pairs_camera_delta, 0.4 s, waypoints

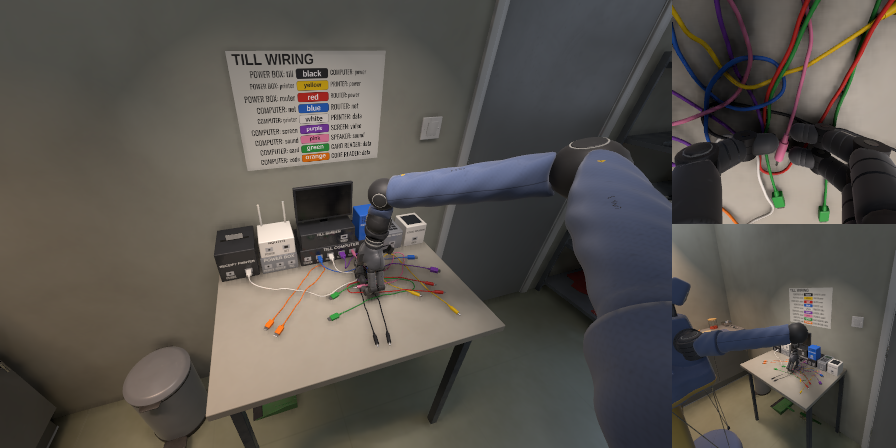R 101 219 947, -11 87 49, 38 49 -79, 12, tips 0 -18 158, 15 16 160, -15 16 160. Base. Head -17 32. Camera 1500, 0 -84 -54

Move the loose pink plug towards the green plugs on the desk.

position x=-1 y=-1 z=-1 grip=+8 thumb thumb_x=+0 thumb_y=-6 thumb_z=+1 index index_x=+0 index_y=+4 index_z=+1 middle middle_x=+0 middle_y=+3 middle_z=+1 | base forward=+0 left=+0 turn_left=+0.0
